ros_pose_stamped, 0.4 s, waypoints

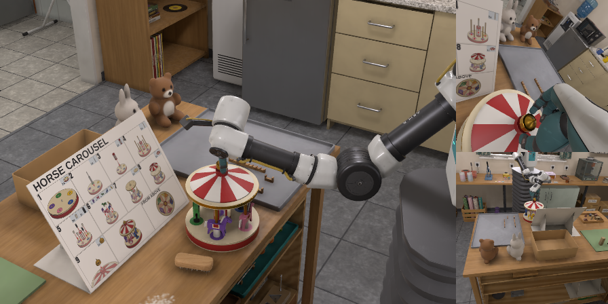R 567 -252 1015, 0 1 -100, 27 -96 -1, 23, tips 15 20 125, 15 73 125, 7 43 71, -10 41 62, -22 40 56. Base. Camera 305 999 1860, 16 -83 -54, -98 -19 0
pose: {position: {x: 0.5667, y: -0.2516, z: 1.0151}, orientation: {x: -0.991, y: -0.135, z: -0.001, w: 0.003}}
gripper: {position: 0.0227}
thumb: {thumb_x: 0.0145, thumb_y: 0.0203, thumb_z: 0.1247}
index: {index_x: 0.0148, index_y: 0.0729, index_z: 0.1251}
middle: {middle_x: 0.0066, middle_y: 0.0431, middle_z: 0.0708}
ring: {ring_x: -0.0099, ring_y: 0.0405, ring_z: 0.0619}
little: {little_x: -0.0217, little_y: 0.0398, little_z: 0.0557}
base: {forward: 0.0000, left: 0.0000, turn_left: 0.000}

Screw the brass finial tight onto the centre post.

pose: {position: {x: 0.5667, y: -0.2523, z: 1.0156}, orientation: {x: -0.849, y: -0.528, z: -0.002, w: 0.002}}
gripper: {position: 0.0229}
thumb: {thumb_x: 0.0146, thumb_y: 0.0197, thumb_z: 0.1248}
index: {index_x: 0.0148, index_y: 0.0735, index_z: 0.1252}
middle: {middle_x: 0.0066, middle_y: 0.0437, middle_z: 0.0738}
ring: {ring_x: -0.0099, ring_y: 0.0404, ring_z: 0.0654}
little: {little_x: -0.0211, little_y: 0.0392, little_z: 0.0587}
base: {forward: 0.0000, left: 0.0001, turn_left: 0.000}
